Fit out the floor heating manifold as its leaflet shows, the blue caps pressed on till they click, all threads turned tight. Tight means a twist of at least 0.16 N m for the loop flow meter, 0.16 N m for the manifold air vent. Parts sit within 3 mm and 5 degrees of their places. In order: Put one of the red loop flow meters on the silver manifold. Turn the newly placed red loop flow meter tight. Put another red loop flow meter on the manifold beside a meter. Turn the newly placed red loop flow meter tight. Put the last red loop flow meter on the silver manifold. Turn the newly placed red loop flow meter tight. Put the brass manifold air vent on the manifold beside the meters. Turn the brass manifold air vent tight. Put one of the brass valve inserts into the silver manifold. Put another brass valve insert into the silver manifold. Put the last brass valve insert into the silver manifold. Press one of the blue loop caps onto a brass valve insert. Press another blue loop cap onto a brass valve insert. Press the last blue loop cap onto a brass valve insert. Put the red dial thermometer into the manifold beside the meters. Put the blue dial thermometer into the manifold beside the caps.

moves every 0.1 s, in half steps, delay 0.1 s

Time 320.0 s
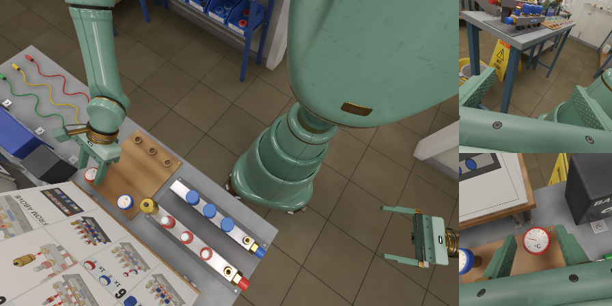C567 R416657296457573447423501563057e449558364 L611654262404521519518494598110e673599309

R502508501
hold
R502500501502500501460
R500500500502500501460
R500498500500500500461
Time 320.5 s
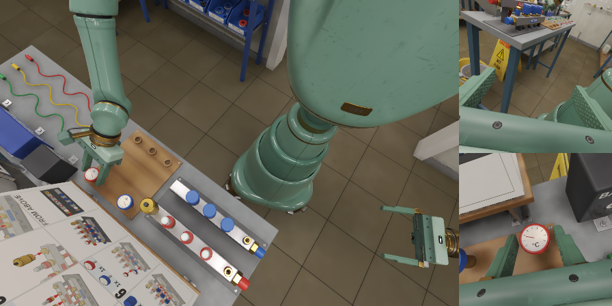C567 R416659296457573447423500563039e450558364 L611654262404521519518494598110e673599309

hold
hold
R499500502
hold
hold
hold
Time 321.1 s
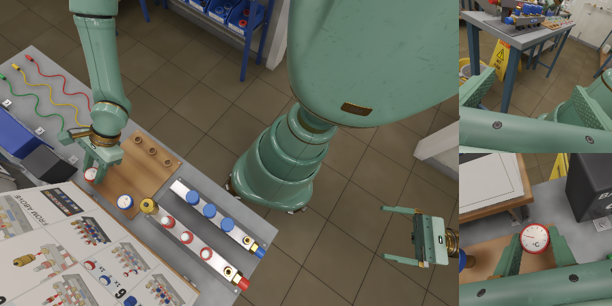C567 R416659296457573447423500563038e450558364 L611654262404521519518494598110e673599309

R500484500
R500466500
R500450500
R501440498
R509420494
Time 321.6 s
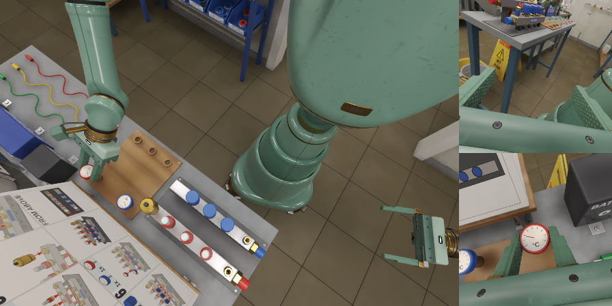C567 R416650296457573448423500564038e447551367 L611654262404521519518494598110e673599309

R518402490
R538398482
R556406472
R574420462499500502500
R585436457
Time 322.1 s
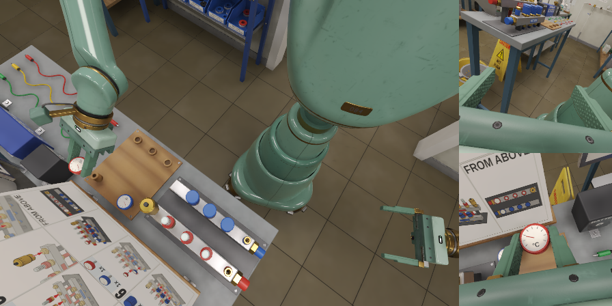C567 R425628292456573448423500564038e446539374 L611654262404521519518494598110e673599309

R594452453
R599464450
R602474449
R605482448
R605490448
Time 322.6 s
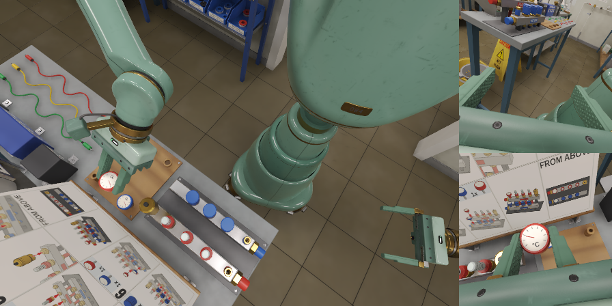C567 R450617280456573448423499563038e446543368 L611654262404521519518494598110e673599309

R605496448e514552419
R603502450
R603506450
R605512451501500498500
R603514450
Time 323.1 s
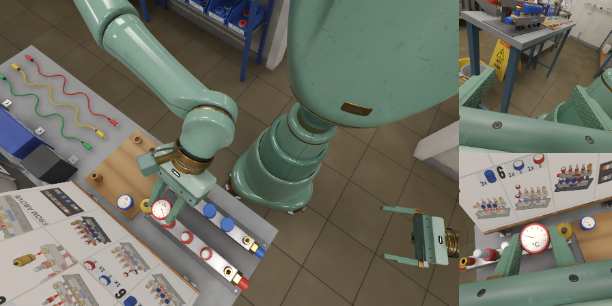C567 R480618265456573447423499563038e453560342 L611654262404521519518494598110e673599309

R603518450
R602520452
R601522453
R597524456
R580522464e568528446
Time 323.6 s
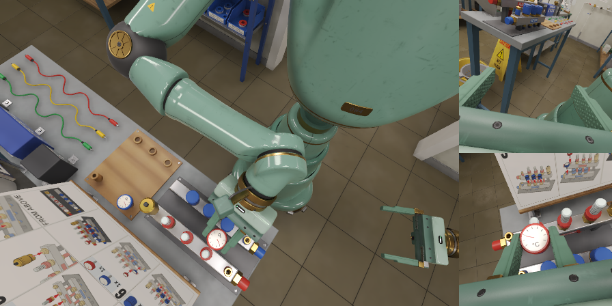C567 R507623252456573448423499563038e472575322 L611654262404521519518494598110e673599309

R559518474e551516461
R536510485
R520506491
R509504497
hold
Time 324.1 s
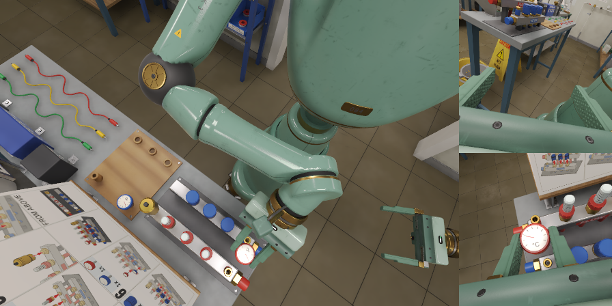C567 R516626247456573447422499563038e480577316 L611654262404521519518494598110e673598309

hold
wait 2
R485496483
R471496467
R462498459
R464502460
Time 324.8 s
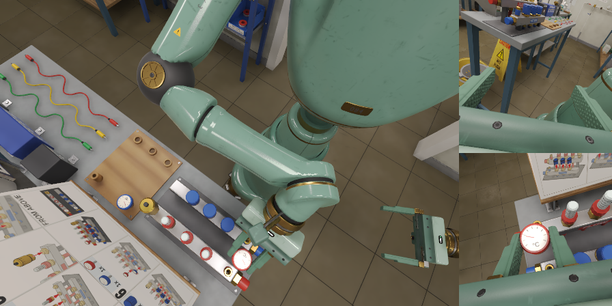C567 R514626244456573447422499563038e479576315 L611654262404521519518494598110e673598309

R477512473
R490526489
R498532499
R501532503
R499530502
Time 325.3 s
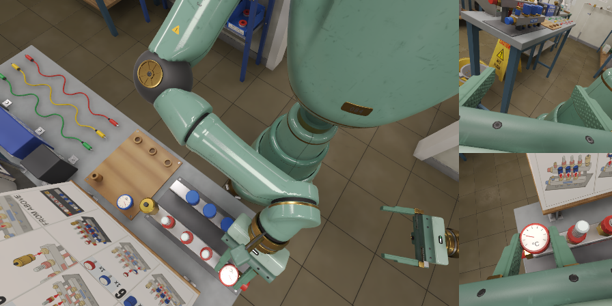C567 R508632238456573447423499563038e480575314 L611654262404521519518494598110e673598309

R499526502
R500514500
hold
hold
R500502500500500500510
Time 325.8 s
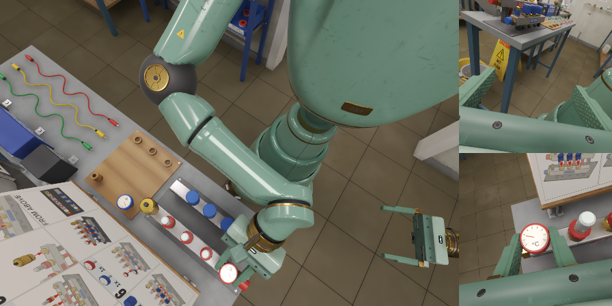C567 R508636238456573447422499563038e481576314 L611654262404521519518494598110e673598309

hold
hold
hold
hold
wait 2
R499478502
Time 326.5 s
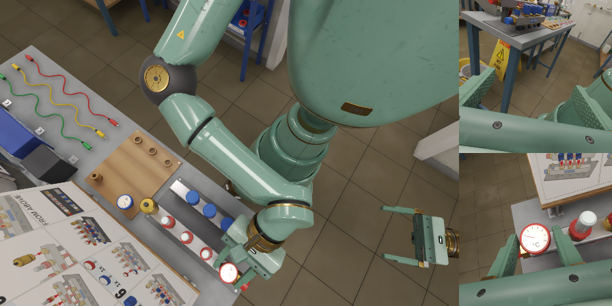C567 R508636238456573447422499563048e481576314 L611654262404521519518494598110e673598309

R496454502
R484430511
R465418521500500500503e450462518
R445422534500498500500
R428434542
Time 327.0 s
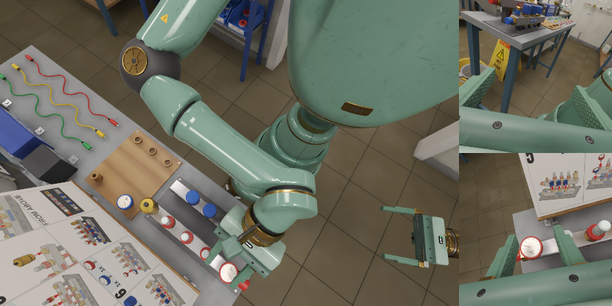C567 R504621241457572446422500563051e474572316 L611654262404521519518494598110e672598309

R416450549500498500500
R413460551500498500504
R409470553500498500500
R405480555
R405492555502498501500
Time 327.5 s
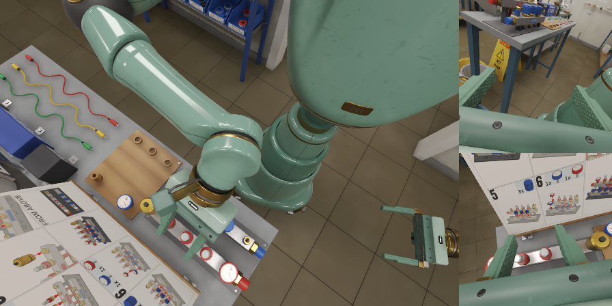C567 R482610254458573445421500561055e456560333 L611654262404521519518494598110e672598309

R405504555
R408518555500498500500
R410530554
R417544551500498500500
R423558546500498500500
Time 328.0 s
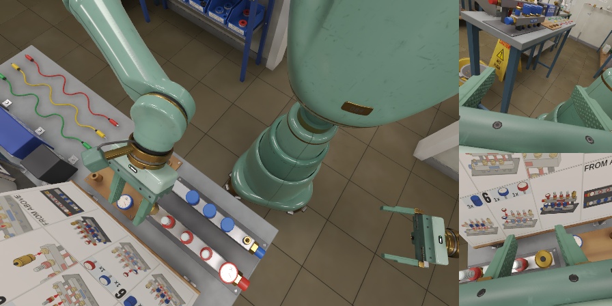C567 R455616270459573445420500560055e447548359 L611654262404521519518494598110e672598309

R434572541500496500500
R445584534
R459594526
R472596518500498500500
R484586511
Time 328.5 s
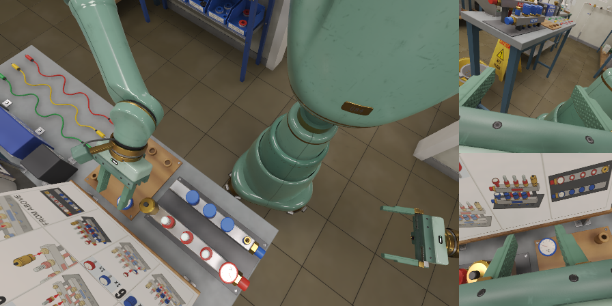C567 R442636277460573444419500558055e447550363 L611654262404521519518494598110e672598309

R493568507
R499542502500500500500
R502522501
R502514501
R500512500
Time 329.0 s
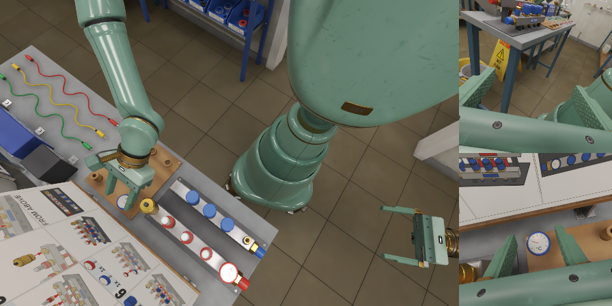C567 R441649278461573444418500557055e450558360 L611654262404521519518494598110e672598309

hold
hold
hold
hold
R500520500e503508488
R501538498
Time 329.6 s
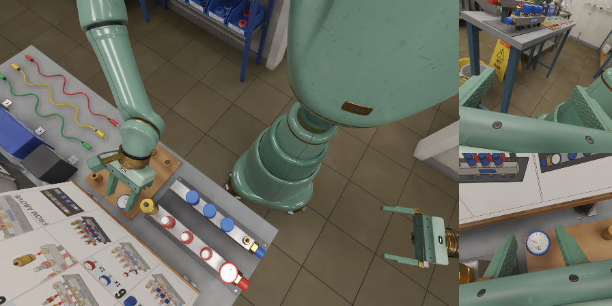C567 R441650278461573444418500557055e450559359 L611654262404521519518494598110e672598309

R501542498
R502536501
R501522503
hold
hold
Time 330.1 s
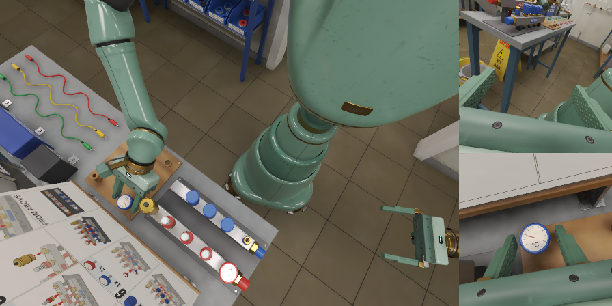C567 R441659278461573444418500557055e453564356 L611654262404521519518494598110e673598309

R500498500500500500460
R500498500500500500460
R500498500500500500460
R500500500500500500490
R500500500500500500490
R502498501500500500490
hold
R499500502
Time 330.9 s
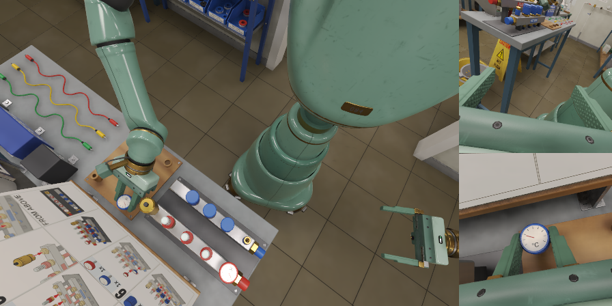C567 R441659278461573444418500557038e453564356 L611654262404521519518494598110e672598309

hold
hold
hold
R500484500
R500466500
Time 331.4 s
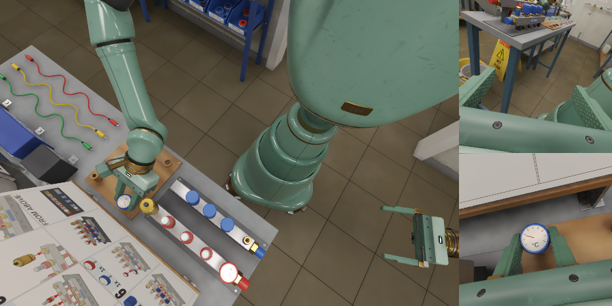C567 R441659278461573444418500557038e453564356 L611654262404521519518494598110e672598309

R500454500
R503446499
R504422498
R508402498
R521392497
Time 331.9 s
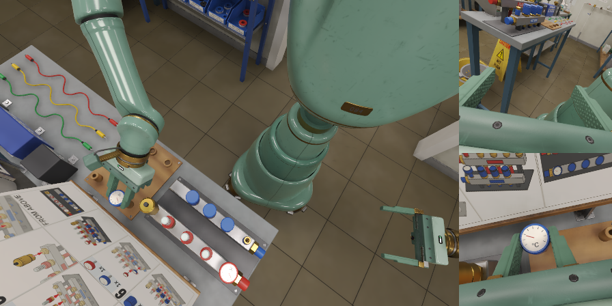C567 R441643278461573444418500557038e449556360 L611654262404521519518494598110e672598309

R535396494
R556406491
R575422487
R592444483
R603464481
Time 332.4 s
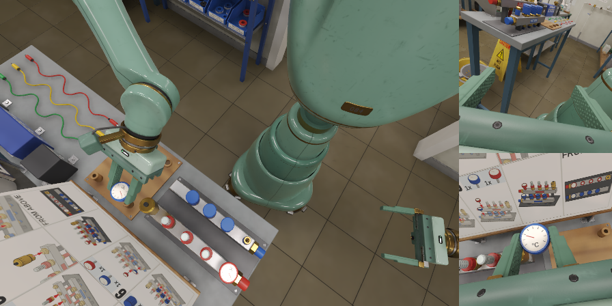C567 R455619276461573444418500557038e446546364 L611654262404521519518494598110e672598309

R610484480
R612498481e520550428
R612510481e532560421
R612518481502500501500
R611526483
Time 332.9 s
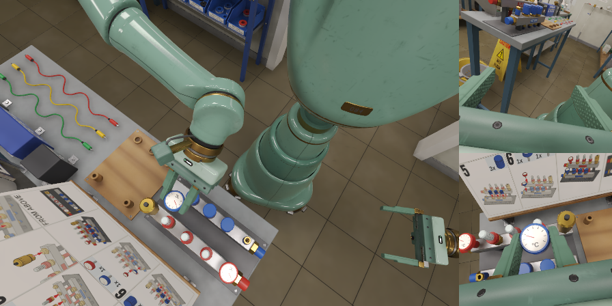C567 R484617271461573444418499557038e450557349 L611654262404521519518494598110e673598309

R609528482
R606534483
R603538483
R601542487
R594544487
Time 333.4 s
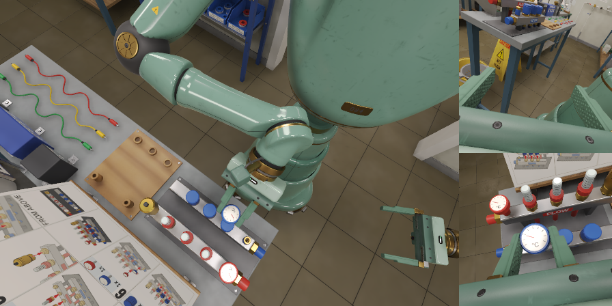C567 R512626266460573445418499557038e468577332 L611654262404521519518494598110e672598309

R573540490e564536467
R552534493
R528526497
R513518499
R503510502
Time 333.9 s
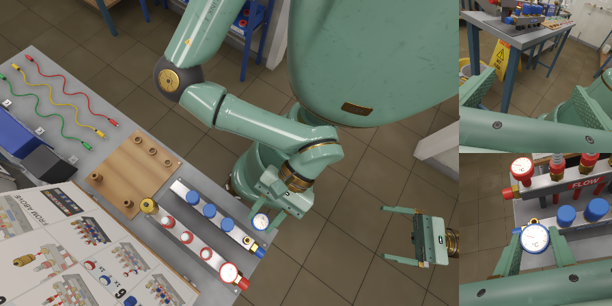C567 R526635264460573444418499557038e482586324 L611654262404521519518494598110e673598309

hold
hold
R500498500
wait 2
R489498481
R477498462
R471500453
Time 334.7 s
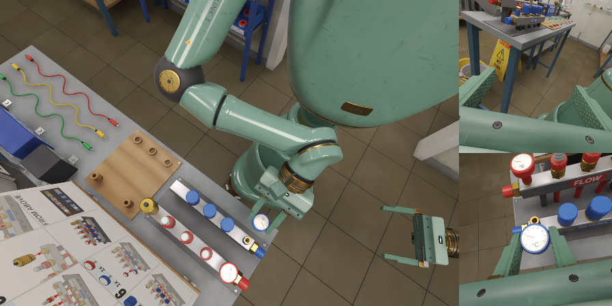C567 R526636263460573444418499557038e483586324 L611654262404521519518494598110e673598309

R470504457497500501500
R481514474
R494526491
R500530500
R501532503
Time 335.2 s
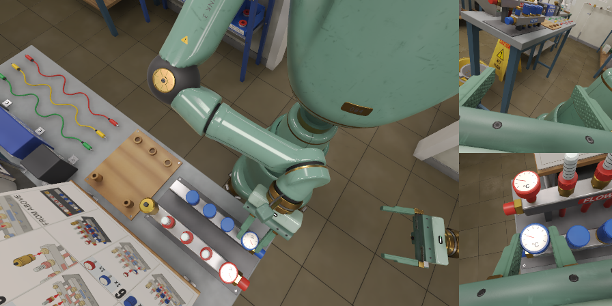C567 R520639254460572444418499557038e482583320 L611654262404521519518494598110e673598309

R500530500
R500524500
R500514500
R500508500501500498500
hold
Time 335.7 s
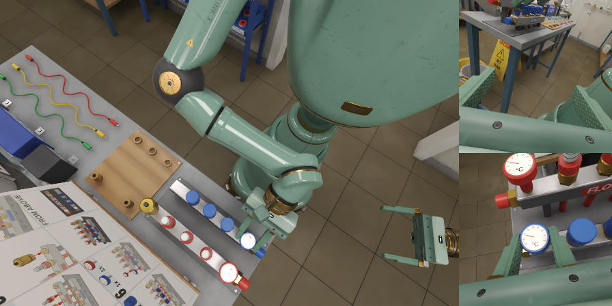C567 R520646254460572443418499557038e483584321 L611654263404521519518494598110e673598309

hold
R500504500501500498510
hold
hold
hold
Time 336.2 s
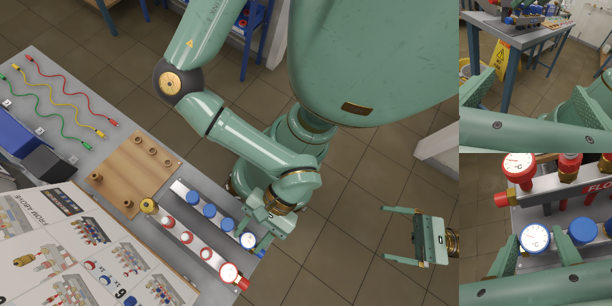C567 R520646254460572444418500557048e483584321 L611654262404521519518494598110e673598309

hold
hold
hold
R500480500
R499458502500500500532
R487436509500496500500e467474503
